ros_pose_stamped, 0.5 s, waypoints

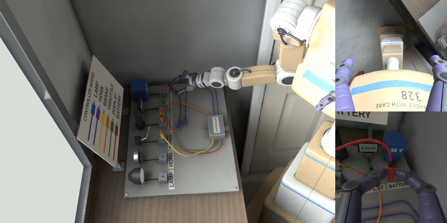R 139 -697 998, 29 -83 -48, -89 -42 20, 9, tips 0 -14 145, 0 12 146. L 284 -2 1446, 0 0 -100, 0 -100 0, 126, tips 0 75 146, 0 -74 147. Base. Camera 851 -1 2090, -42 -45 -79, -63 77 -10
right_pose: {position: {x: 0.1386, y: -0.6970, z: 0.9977}, orientation: {x: 0.753, y: -0.416, z: 0.380, w: 0.341}}
right_gripper: {position: 0.0093}
right_thumb: {thumb_x: 0.0000, thumb_y: -0.0136, thumb_z: 0.1454}
right_index: {index_x: 0.0000, index_y: 0.0123, index_z: 0.1460}
left_pose: {position: {x: 0.2839, y: -0.0024, z: 1.4460}, orientation: {x: -1.000, y: 0.000, z: 0.001, w: 0.001}}
left_gripper: {position: 0.1261}
left_thumb: {thumb_x: 0.0000, thumb_y: 0.0746, thumb_z: 0.1460}
left_index: {index_x: 0.0000, index_y: -0.0740, index_z: 0.1466}
base: {forward: 0.0000, left: 0.0000, turn_left: 0.000}

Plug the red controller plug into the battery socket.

right_pose: {position: {x: 0.1210, y: -0.7649, z: 0.9691}, orientation: {x: 0.611, y: -0.465, z: 0.516, w: 0.378}}
right_gripper: {position: 0.0000}
right_thumb: {thumb_x: 0.0000, thumb_y: 0.0039, thumb_z: 0.1374}
right_index: {index_x: 0.0000, index_y: -0.0119, index_z: 0.1339}
left_pose: {position: {x: 0.2841, y: -0.0029, z: 1.4459}, orientation: {x: -1.000, y: 0.000, z: 0.000, w: 0.001}}
